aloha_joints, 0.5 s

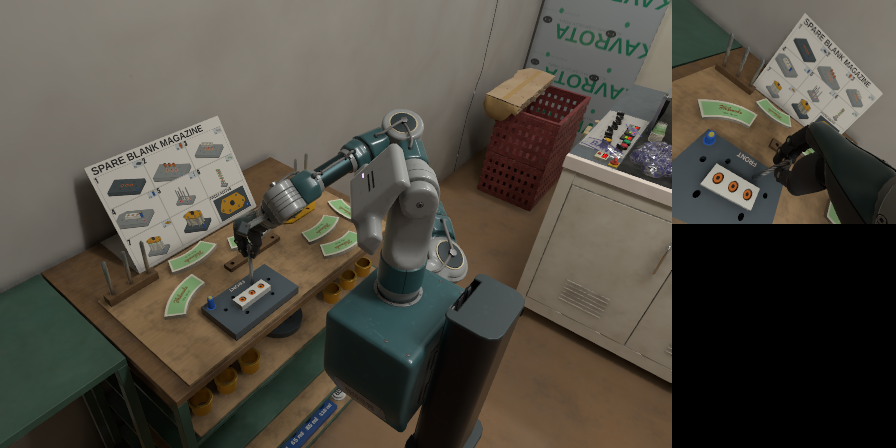R joints 118 42 -112 126 67 -73 89, 489 -69 136, 0 0 -100, 100 -2 0, 0, tips 15 39 124, 25 55 125, 6 52 125, -10 42 58, -22 41 52. Torso joints 634. Base. Camera -206 537 936, 47 -64 -61, -78 -62 5
[2.060, 0.739, -1.953, 2.197, 1.174, -1.271, 1.554, 0.00, 0.015, 0.039, 0.124, 0.025, 0.055, 0.125, 0.006, 0.052, 0.125, -0.010, 0.042, 0.058, -0.022, 0.041, 0.052, 0.634, 0.000, 0.000, 0.000]

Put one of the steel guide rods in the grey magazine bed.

[2.036, 0.735, -1.963, 2.217, 1.135, -1.273, 1.590, 0.00, 0.016, 0.045, 0.122, 0.023, 0.049, 0.123, 0.006, 0.052, 0.125, -0.011, 0.042, 0.057, -0.021, 0.040, 0.053, 0.634, 0.000, 0.000, 0.000]
